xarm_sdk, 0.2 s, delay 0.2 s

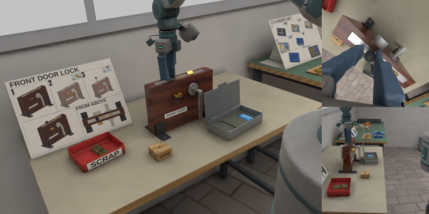R 742 -25 1006, -1 -1 -100, 48 -88 0, 31. Camera -143 516 1379, 79 -43 -44, -51 -86 -7
arm.set_servo_cartesian([742.2, -25.0, 1005.6, 179.9, 0.7, 28.9])
arm.set_gripper_position(296)

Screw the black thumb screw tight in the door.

arm.set_servo_cartesian([750.3, -14.2, 1005.8, 180.2, 0.8, 87.1])
